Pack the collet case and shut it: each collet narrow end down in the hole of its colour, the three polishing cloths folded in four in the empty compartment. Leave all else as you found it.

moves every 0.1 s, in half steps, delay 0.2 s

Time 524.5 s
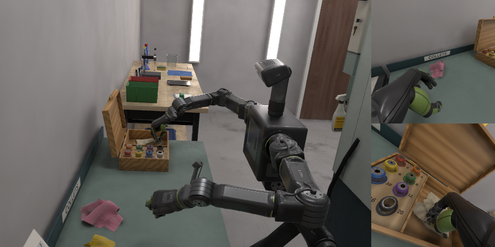C520 R474676666502600500400502504000t515538625i524549625m506550625r490543556l478542551e562624708 L493659488499582557600505494039t515480624i523426625m506426625r490460566l479461560e592623446

hold
hold
R502508496499500493500
R503518495499500488500e481494494
R501522494500500487500
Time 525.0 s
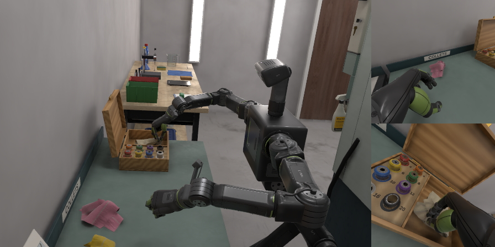C520 R475676665504600500400504502000t515538625i524549625m506551625r490543556l478542551e561624708 L493659488499582557600505494039t515480624i523426625m506426625r490460566l479461560e592623446

R501520494499500488500
R501522494500500491500
R501522494501500494500
R500520496500502496500
R499520497499502497500
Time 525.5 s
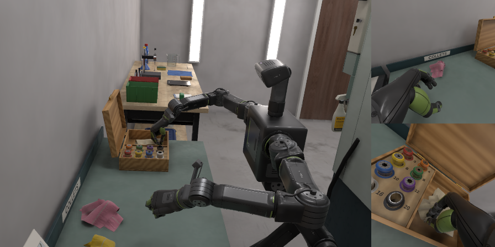C520 R475683663515599500401515502000t515538625i524549625m506551625r490543556l478542551e556624706 L493659488499582557600505494039t515480624i523426625m506426625r490460566l479461560e592624446

R498516495
R500510496501502498500
R501504498
R502500501
hold
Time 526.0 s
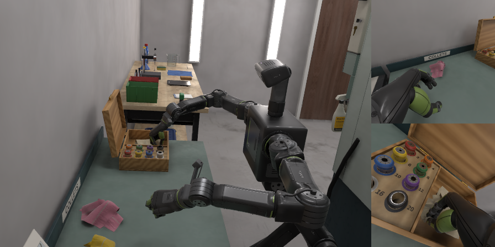C520 R475687662517598500402517504000t515538625i524549625m506551625r490543556l478542551e554625705 L493659488499582557600505494039t515480624i523426625m506426625r490460566l479461560e592624446

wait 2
Rt504533484i495484493
R501498503t502523490i497491496m499493495r500499502l500499501
Rt500504497i500506500m500506499r500499504l500499503
R501498503t500491499i500512499m500516500r500497507l501498507
R499498502t500488500i501517500m500517501r500498507
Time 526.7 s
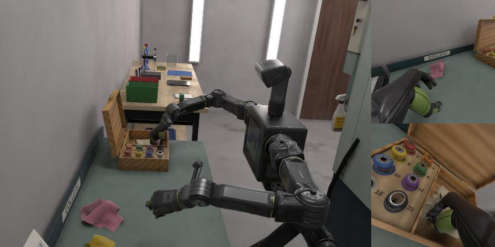C520 R475687662517598500402517504000t515538624i524551626m506552624r490542558l478541552e554625705 L493659487499582557600505494039t515480624i523426625m506426625r490460566l479461560e592624446

R498496504t500486501i500516500m500513501r500499505
Rt500494501i500508501m500504501r500500502l500500502
Rr500500502l500500502
R501498503t500501500i500499500m500499500
R501496503
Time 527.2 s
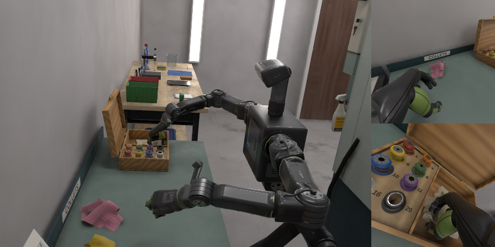C520 R474687663517598500402517504028t515525624i524568626m506568625r490540565l479539559e554625705 L493659488499582557600505494039t515480624i523426625m506426625r490460566l479461560e592624446

R501490503499498502500
R500482504500498504500
R496472507500498509500
R493462512501498512500
R490458518501500512500
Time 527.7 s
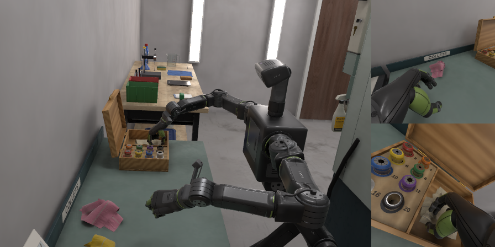C520 R473684664514599500401514503026t515526624i524567626m506567625r490540566l479539560e555624705 L493659488499582557600505494039t515480624i523426625m506426625r490460566l479461560e592624446

R486460522500502509500
R485464524500504509500
R484468525500504509500
R484466525501504507500
R485466524501504507500
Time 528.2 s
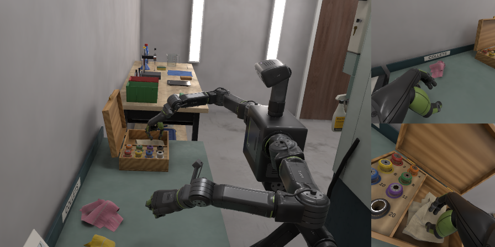C520 R469674670505600500400505505026t515526624i524567626m506567625r490540566l479539560e558623707 L493659488499582557600505494039t515480624i523426625m506426625r490460566l479461560e592624446

R488472518501504507500
R492482514500502504500
R496490507
hold
hold
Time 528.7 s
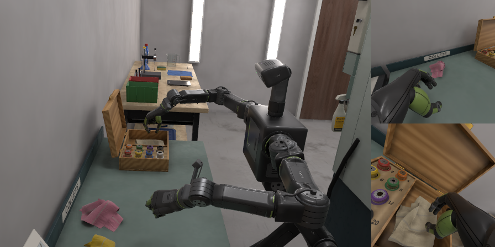C520 R465668674500600500400500507026t515526624i524567626m506567625r490540566l479539560e559622707 L493659488499582557600505494039t515480624i523426625m506426625r490460566l479461560e592624446

hold
R502506488500494500500t500498500i500502500m500502500
R500514475500488500500
R500520466501484498500
R499524463501484498500
R499524463500484500500
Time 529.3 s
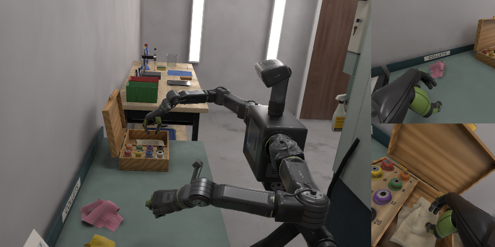C520 R465670671501600500400501501029t515525624i524569626m506569625r490540566l479539560e557623706 L493659488499582557600505494039t515480624i523426625m506426625r490460566l479461560e592624446

R498522465500482500500
R500524466499482497500
R500528470499486497500
R499534477500492500500
R500538484
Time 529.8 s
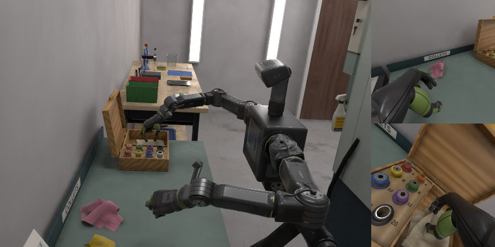C520 R464678661503600501401503485030t515524624i524569626m506569625r490540566l479539560e552625704 L493659488499582557600505494039t515480624i523426625m506426625r490460566l479461560e592624446

R501530494
R502518496
R501506498
hold
hold
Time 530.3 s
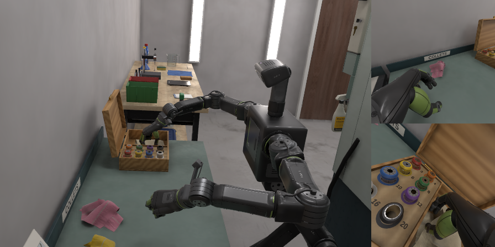C520 R464685657502600501401502483030t515524624i524569626m506569625r490540566l479539560e551627703 L493659488499582557600505494039t515480624i523426625m506426625r490460566l479461560e592624446

R503506499500510500500e495494497
R503512499500520500500
R501512498500518500500
R501514498500514500500
R503514499500508500500
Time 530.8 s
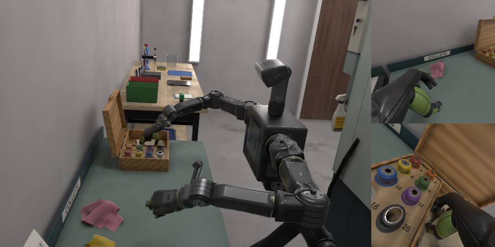C520 R464687657503600501400503492030t515524624i524569626m506569625r490540566l479539560e550627702 L493659487499582557600505494039t515480624i523426625m506426625r490460566l479461560e592624446

R502514501
R502512501
R502506501
R504506502
hold
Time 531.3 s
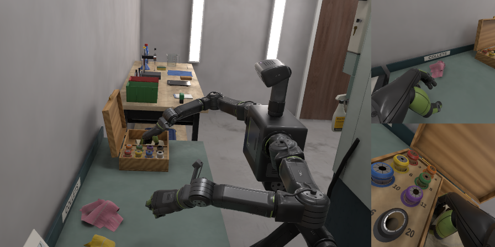C520 R464691657502600500400502497029t515524624i524568625m506569625r490540566l479539560e549628702 L493659487499582557600505494039t515480624i523426625m506426625r490460566l479461560e592624446

hold
Rt500505500i500495500m500496500
R502506501
Rt500505500i500495500m500496500
Rt500504500i500495500m500496500
Rt500504500i500495500m500496500
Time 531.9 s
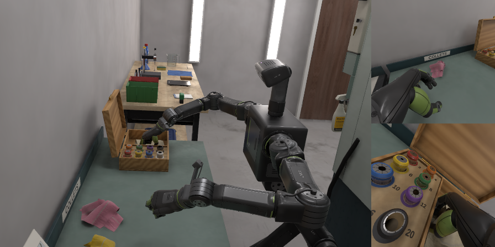C520 R463691657502600500400502497021t515529624i524564625m506565625r490540566l479539560e549628702 L493660487499582557600505494039t515480624i523426625m506426625r490460566l479461560e592624446

Rt500504500i500495500m500496500
Rt500504500i500495500m500496500
Rt500504500i500495500m500496500
Rt500504500i500495500m500496500
Rt500505500i500495500m500496500
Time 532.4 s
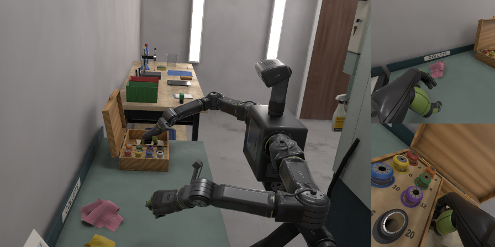C520 R463691657502600500400502497009t515534624i524557625m506559625r490540566l479539560e549628702 L493659487499582557600505494039t515480624i523426625m506426625r490460566l479461560e592624446

Rt500505500i500495500m500496500
Rt500506499i500494499m500495500
Rt500507499i500494499m500495500
Rt500503499i499498499m500495500
Rm500494499
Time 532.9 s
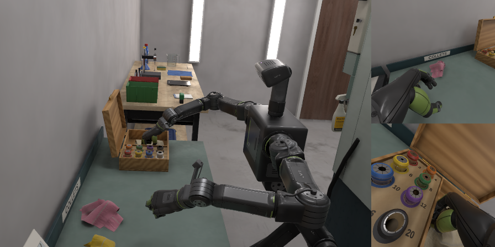C520 R464691657502600500400502497002t515536625i525552626m506554626r490540566l479539560e549628702 L493659487499582557600505494039t515480624i523426625m506426625r490460566l479461560e592624446

Rm500494499
Rt501512497i498494498m500497498r500500499l500500499
Rt502524491i497488496m499492495r500500497l500500497
Rt504535484i495483493m498487491l501500497
R503506504t505535483i495482492r500500497
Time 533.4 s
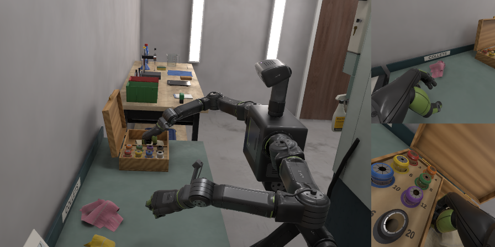C520 R464691657502600500400502497000t515537625i524552626m506551625r490540565l479539559e549628702 L493659487499582557600505494039t515480624i523426625m506426625r490460566l479461560e592624446

R501506503m498486491r500500497l501501498
R498506504t505534483i492487494m497485491l500500498
R496506503i493485493r500500497l500500498
R496504503i493486493r500500497l500500498
R495504502l500501498
